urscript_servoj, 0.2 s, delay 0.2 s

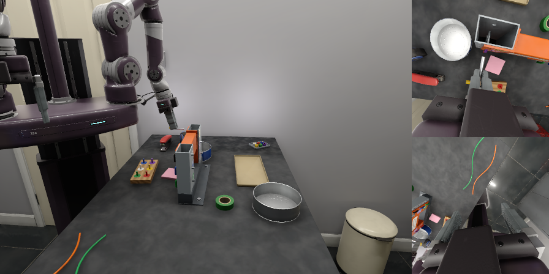R joints -16 2 3 126 0 49 16, 331 -111 369, 0 0 -100, 0 -100 0, 94. L joints 107 -4 48 137 -55 -15 -3, 50 378 193, 16 19 -97, 77 -64 0, 7. Torso joints 808. Base. Camera 927 -55 501, -77 53 -35, 57 82 -1
servoj([-0.2766, 0.0431, 0.0474, 2.1992, 0.0000, 0.8529, 0.2765]) # right
rq_move(0) # right
servoj([1.8756, -0.0723, 0.8350, 2.3967, -0.9576, -0.2640, -0.0476]) # left
rq_move(236) # left
set_torso([0.808])
set_base([0.000, 0.000, 0.0000])

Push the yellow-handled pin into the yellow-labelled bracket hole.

servoj([1.8303, -0.0994, 0.9001, 2.3637, -0.9076, -0.2757, -0.0615]) # left
rq_move(255) # left
set_base([0.000, 0.000, 0.0001])
